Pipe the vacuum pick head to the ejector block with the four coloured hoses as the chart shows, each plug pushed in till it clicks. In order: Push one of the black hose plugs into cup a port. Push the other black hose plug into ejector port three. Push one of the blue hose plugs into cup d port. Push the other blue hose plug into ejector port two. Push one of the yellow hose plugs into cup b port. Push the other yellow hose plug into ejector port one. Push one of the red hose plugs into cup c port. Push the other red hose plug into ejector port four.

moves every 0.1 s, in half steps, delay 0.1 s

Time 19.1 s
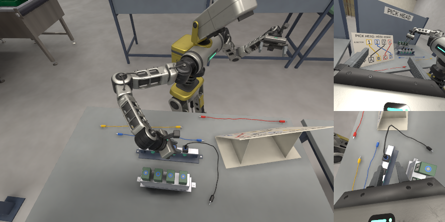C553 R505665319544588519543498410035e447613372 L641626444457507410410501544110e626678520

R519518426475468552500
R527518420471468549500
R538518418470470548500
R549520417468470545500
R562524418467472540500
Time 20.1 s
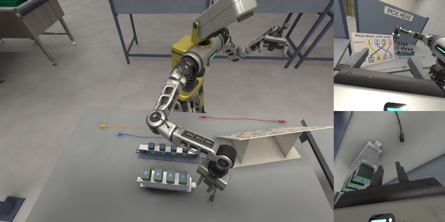C553 R535680282474591468580502440035e488635337 L641627444457507410410501544110e627678520

R563560478478490510500e552532490
R539562490485492506500e537532496
R523554494e520524501
R510540498496498501500
R504528499
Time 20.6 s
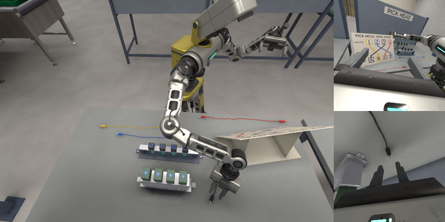C553 R545695278471585456583500445035e497642336 L641627444457507410410501544110e626678520

R503518500
R502510499
R500506500
hold
hold
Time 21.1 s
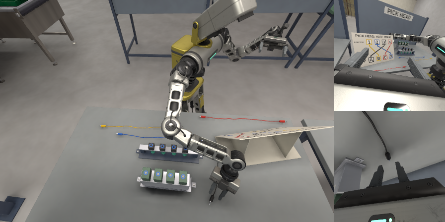C553 R545697278471585456583500445035e498643336 L641627444457507410410501544110e627678520

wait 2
R499512498
R497524495
R495536493498500501500
R495540493
R497538495
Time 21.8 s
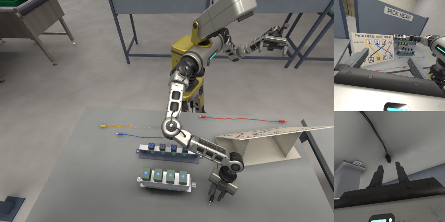C553 R544703277471584455583500445035e498645336 L641627444457507410410501544110e627678520

R499526496500498500500
R498516497
R499510498
hold
hold
